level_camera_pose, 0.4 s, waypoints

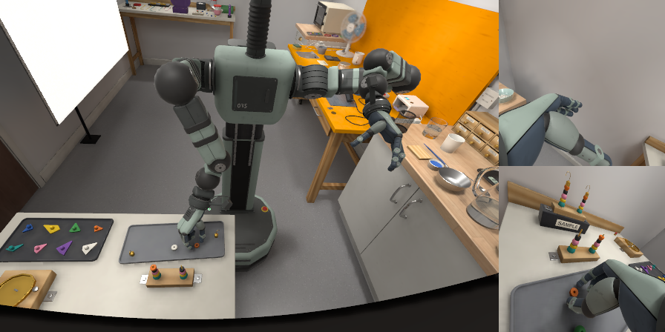R -102 660 352, 23 94 -24, -75 1 -67, 11, tips 12 23 104, 13 56 105, 5 36 62, -8 34 55. L 328 332 427, -57 52 -64, -78 -8 63, 81, tips 13 10 103, 18 -89 104, 3 -89 105, -11 -90 102. Base. Camera 682, 6 68 73, 100 -9 0
R475665338523594476425501433011t500500500i500500500m500500500r500500500 L582583357443552436422492563081t500500500i500500500m500500500r500500500 B500500500

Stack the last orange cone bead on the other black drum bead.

R474666338523594475425500433010t500502500i500498500
